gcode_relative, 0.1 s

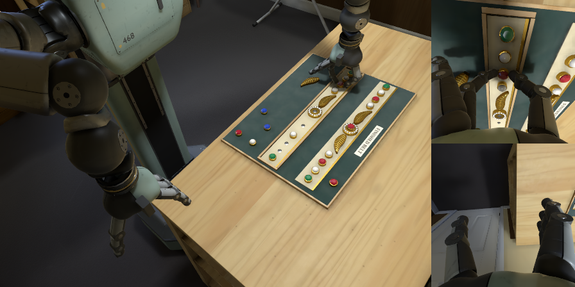R 510 -326 263, 0 0 -100, 0 100 0, 126, tips 0 -75 145, 23 74 147, 0 74 147, -23 74 147. L 489 430 35, -1 0 -100, 100 1 -1, 18, tips 0 19 145, 23 -97 134, 0 -17 147, -23 -99 132. Base. Camera 849 -377 822, -51 36 -78, 71 69 -15

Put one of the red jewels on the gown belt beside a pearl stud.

T2 G91 G1 X0.0 Y0.0 Z0.0 A0.0 B0.0 C0.0 S14.3
